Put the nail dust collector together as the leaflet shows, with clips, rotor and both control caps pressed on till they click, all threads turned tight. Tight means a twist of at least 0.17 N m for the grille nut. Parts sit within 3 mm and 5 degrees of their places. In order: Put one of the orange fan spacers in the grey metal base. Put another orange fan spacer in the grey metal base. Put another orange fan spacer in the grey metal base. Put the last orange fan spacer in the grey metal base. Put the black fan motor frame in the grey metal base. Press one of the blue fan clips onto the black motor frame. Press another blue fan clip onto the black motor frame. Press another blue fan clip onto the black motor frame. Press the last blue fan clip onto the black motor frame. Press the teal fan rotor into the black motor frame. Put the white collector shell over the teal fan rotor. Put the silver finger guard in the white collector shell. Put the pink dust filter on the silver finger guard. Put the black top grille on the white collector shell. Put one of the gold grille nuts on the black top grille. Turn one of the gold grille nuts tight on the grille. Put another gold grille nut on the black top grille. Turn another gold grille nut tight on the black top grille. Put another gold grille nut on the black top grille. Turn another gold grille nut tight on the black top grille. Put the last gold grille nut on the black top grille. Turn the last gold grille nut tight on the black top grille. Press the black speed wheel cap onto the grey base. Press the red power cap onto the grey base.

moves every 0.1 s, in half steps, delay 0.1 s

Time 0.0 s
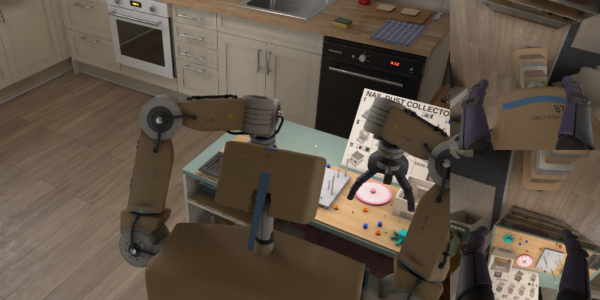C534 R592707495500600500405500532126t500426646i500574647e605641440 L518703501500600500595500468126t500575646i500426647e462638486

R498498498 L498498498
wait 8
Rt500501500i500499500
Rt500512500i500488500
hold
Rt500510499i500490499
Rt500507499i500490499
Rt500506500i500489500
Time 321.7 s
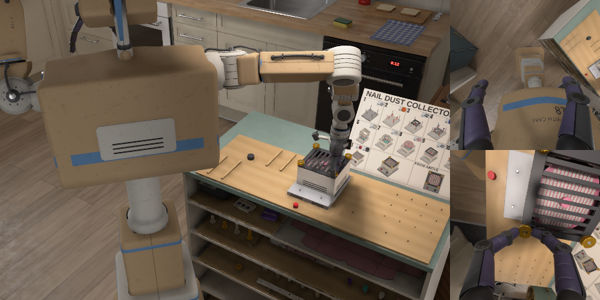C534 R585754589500600500551501586018t500482646i500517647e572643555 L400647607500600500597500522126t500575646i500426647e361581563

R498496496500602500500
R498496498500562500500
R498498498500520500500
hold
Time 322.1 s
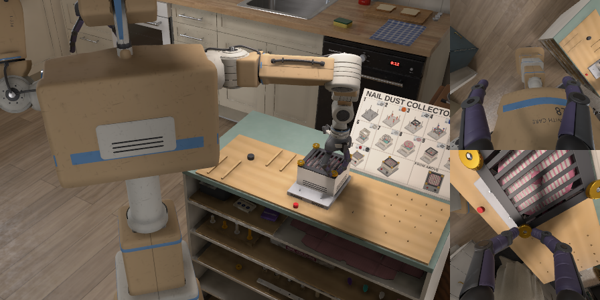C534 R585754589500600499594500534018t500482646i500517647e572646552 L400647607500600500597500522126t500575646i500426647e361581563

hold
Rt500506498i500490497
Rt500502499i500497499
Rt500499500i500501500
Rt500497500i500503500
Rt500495500i500505500
hold
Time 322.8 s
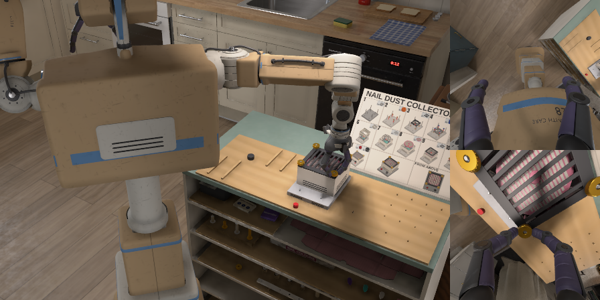C534 R585754589500600499594500533022t500480646i500519647e572646552 L400647607500600500597500522126t500575646i500426647e361581563

R498496498t500498500
Rt500499500
R498496498500492500500i500501500
R498496498500452500500
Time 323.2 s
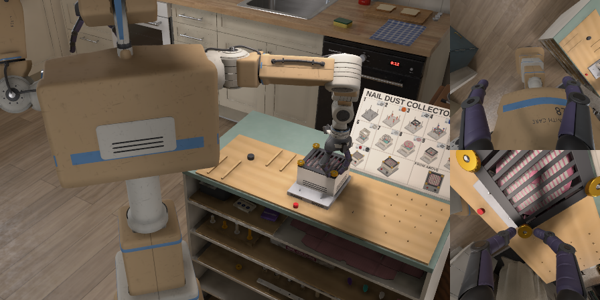C534 R585754589500600499594500533029t500477646i500523647e572646552 L400647607500600500597500522126t500575646i500426647e361581563

R498494498500410500500
R498494498500390500500e502484512
R498496498500390500500
R498498498500388502500
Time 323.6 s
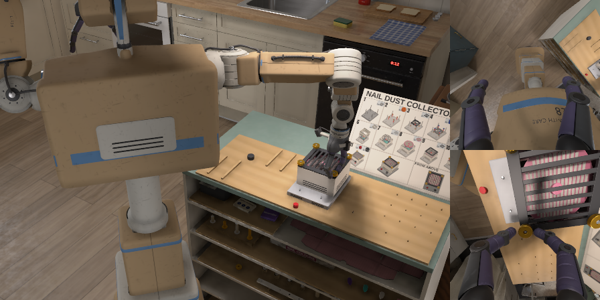C534 R585754589500600499562501578030t500476646i500523647e572643554 L400647607500600500597500522126t500575646i500426647e361581564

R498498498500388502500
R498496498502388500500e500490512
R498496498502386500500
R498496498500388502500
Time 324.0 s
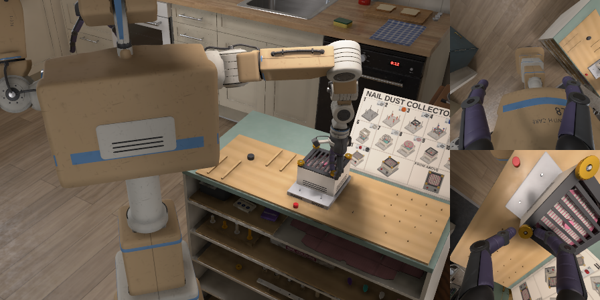C534 R585754589500600499481501598030t500476646i500523647e573640557 L400647607500600500597500522126t500575646i500426647e361581564

R498498496500390502500
R498498498500390500500
R498496498502388500500e500494512
R498496496500388500500
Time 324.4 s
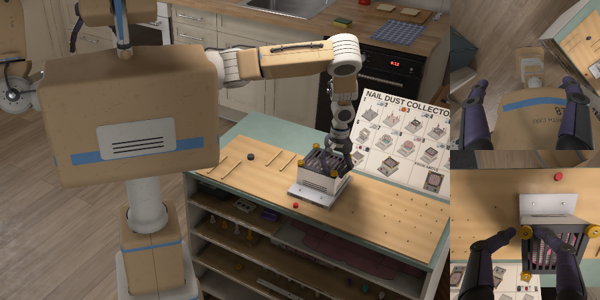C534 R585754589500600499414500550030t500476646i500523647e573637562 L400647607500600500597500522126t500575646i500426647e361581563

R500496496500388500500
R498498498500390500500
R498498498502388500500e500498512
R498496498502386502500
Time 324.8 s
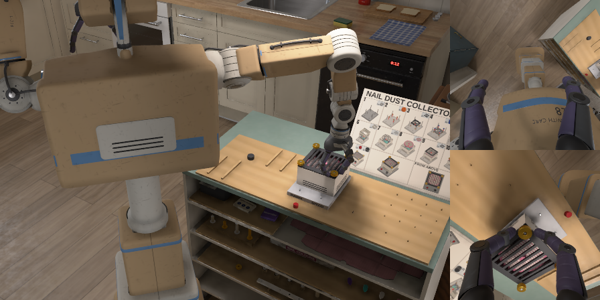C534 R585754589500600499405499468030t500476646i500523647e572635565 L400647607500600500597500522126t500575646i500426647e361581563

R498496498500388500500
R498498498500390500500
R498496498502390500500
R498496498502390500500e498496510
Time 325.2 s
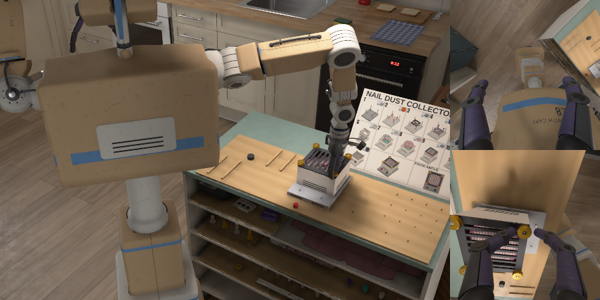C534 R585754589500600499463499407030t500476646i500523647e572634568 L400647607500600500597500522126t500575646i500426647e360581564

R498496496500386500500
R498496496500388500500
R498498498500386502500i500499500
R498500498500386502500t500504499i500493498e500502510
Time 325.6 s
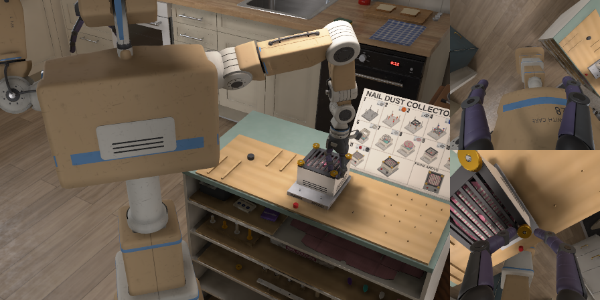C534 R585754589500600499545499411030t500476646i500523647e571632570 L400647607500600500597500522126t500575646i500426647e361581563

R498500498500394500500t500504500i500495500
R498498498502438500500t500504500i500495500
R498496496502478500500t500503501i500497501
R498496498500496500500t500504500i500499500
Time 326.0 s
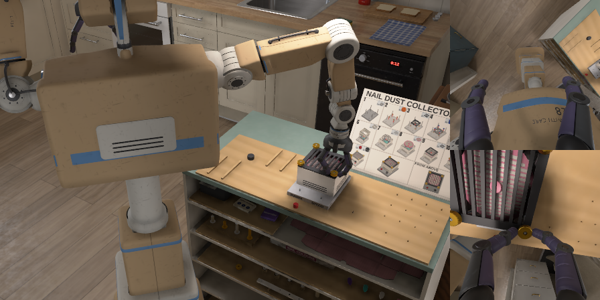C534 R585755589500600499592500462022t500480646i500519646e571632572 L400647607500600500597500522126t500575646i500426647e361581563

Rt500502499i500496498
Rt500507497i500487495
Rt500512495i500479491
Rt500514494i500478490
R498496498500508500500i500478491
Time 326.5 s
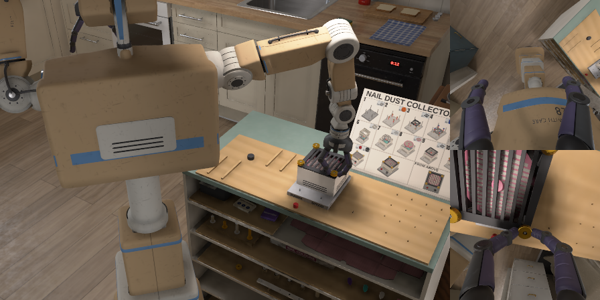C534 R585755589500600499593500463018t500482645i500517646e571632572 L400647607500600500597500522126t500575646i500426647e361581563

R498496498500546500500i500479491
R498496498500588500500
R498496498500606498500
R498496498500608498500
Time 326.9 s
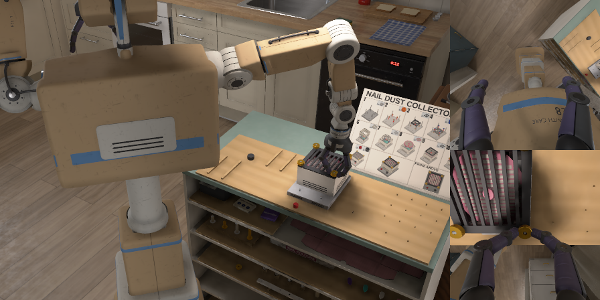C534 R585755589499600499575500434017t500482645i500516646e571632571 L400647607500600500597500522126t500575646i500426647e361581563

R498496498500608498500e502506486
R498496498500608498500
R498496498500610500500
R500496498500610500500
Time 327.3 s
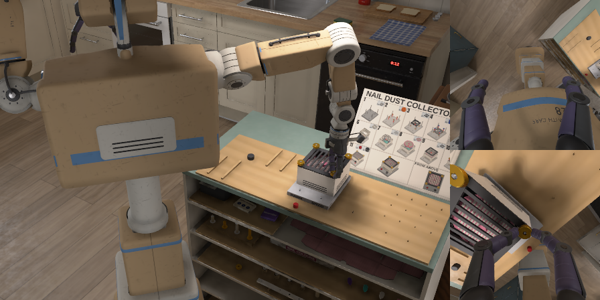C534 R584755589500600499502499400017t500482645i500516646e572633569 L400647607500600500597500522126t500575646i500426647e361581563

R500496498500610498500e502508484
R498496496500608498500
R498494496500608498500
R500494496500610500500
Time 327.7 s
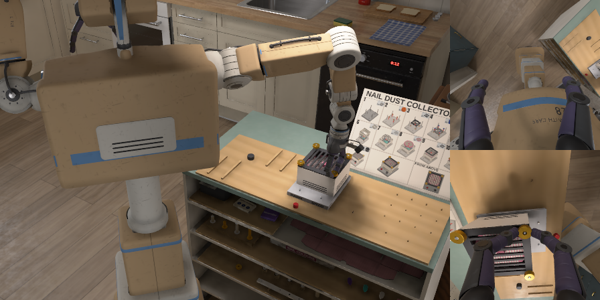C534 R584755590500600500427500431017t500482645i500516646e572635566 L400647607500600500597500522126t500575646i500426647e361581563

R500496496500608500500e502512486
R498496496500610500500
R498494496500608500500
R498494496498610500500
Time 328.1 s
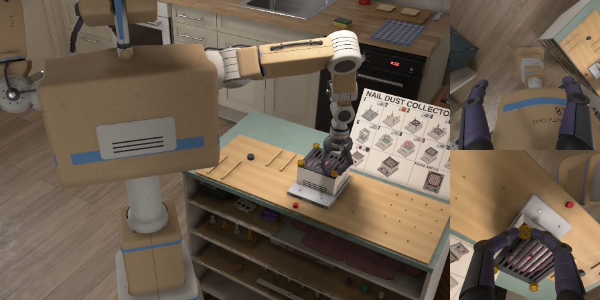C534 R585755590500600500400500508017t500482645i500516646e572637563 L400647607500600500597500522126t500575646i500426647e361581563

R498496496498612498500
R498496496500610498500e500514482
R498494496500608500500
R498494496500608500500
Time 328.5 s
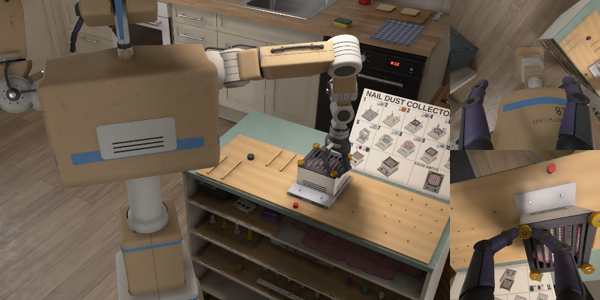C534 R585755590500600500440501580017t500482645i500516646e573639560 L400647607500600500597500522126t500575646i500426647e361581563

R498494496500610500500
R498494496500608500500e500516484
R498494496500610500500
R498494498500608498500
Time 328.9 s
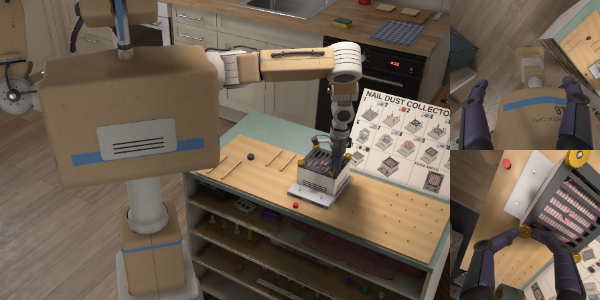C534 R585755589500600500518501598017t500483645i500517646e573642556 L400647607500600500597500522126t500575646i500426647e361581563

R498494498500608498500
R498494498500608500500e500520486
R498494498500608500500
R498494498500600500500
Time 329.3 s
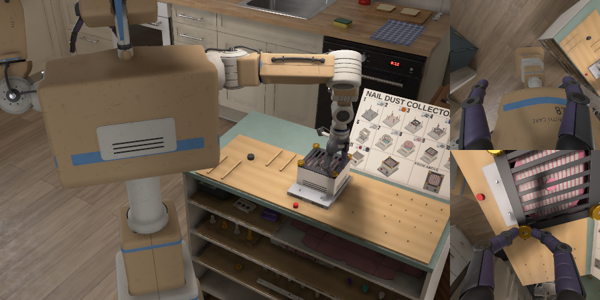C534 R585755589500600499585500553017t500482645i500516646e572645553 L400647607500600500597500522126t500575646i500426647e361581563

R498494498500562500500
hold
R498494498500504500500
hold
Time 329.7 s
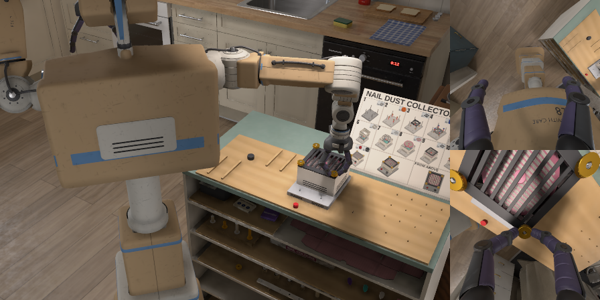C534 R585755589499600499600501507017t500482645i500516646e572648551 L400647607500600500597500522126t500575646i500426647e361581563

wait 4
R498492498
hold
hold
Rt500511496i500484494
Rt500504499i500494498
Rt500499500i500501500
Rt500497500i500503500
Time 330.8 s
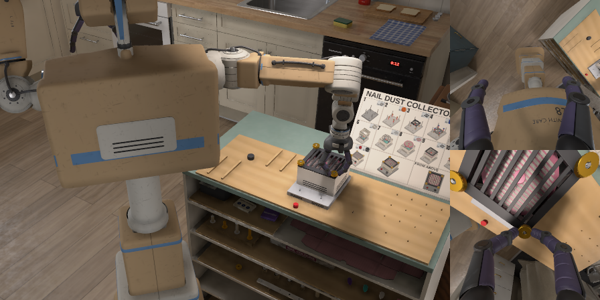C534 R585755589499600499600501506018t500482646i500517646e572648551 L400647607500600500597500522126t500575646i500426647e361581563

Rt500496500i500504500
hold
Rt500499500i500503500
Rt500499500
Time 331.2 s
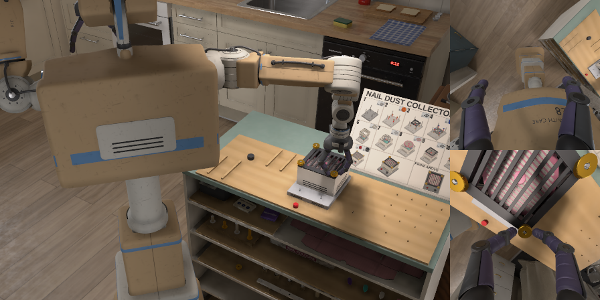C534 R585754589499600499600501506027t500477646i500521646e572647551 L400647607500600500597500522126t500575646i500426647e361581564

R498496498500492500500i500502500
R498496498500452500500t500499500
R498494498500410500500
R498494498502392500500t500499500e502484508
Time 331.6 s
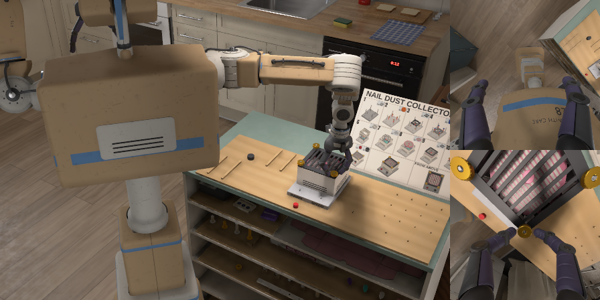C534 R585754589500600499595501531030t500477646i500523647e572646552 L400647607500600500597500522126t500575646i500426647e361581563

R496496498502390500500
R498498496500388500500
R498498496500388500500
R498496498500388502500e500486512
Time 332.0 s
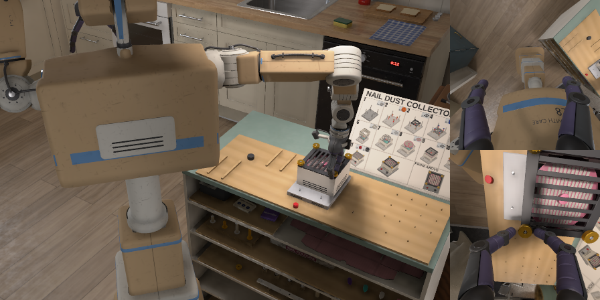C534 R585754589500600499540501592030t500476646i500523647e573643555 L400647607500600500597500522126t500575646i500426647e360581564

R498496498500390502500
R498496498500390500500
R498496498500388500500
R498498498500388500500
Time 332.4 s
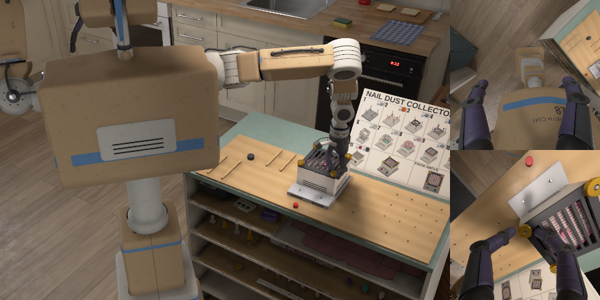C534 R585754589500600499457501590031t500476646i500523647e572639558 L400647607500600500597500522126t500575646i500426647e361581563

R498498498502390502500e500492512
R498496498502386502500
R500496496500390500500
R498498496500390500500
